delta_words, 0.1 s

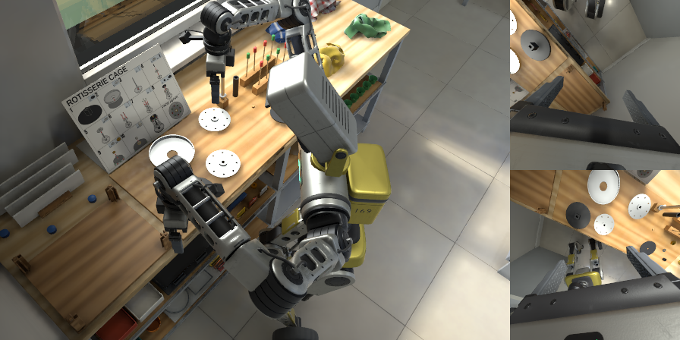R -50 808 866, 0 100 0, 3 0 100, 110. L -112 881 462, 0 100 0, -3 0 -100, 110. Base. Camera 1276, 5 81 58, 100 -7 0

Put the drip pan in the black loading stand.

R right 0 tipaway 0 L right 0 tipaway 0 B500500432
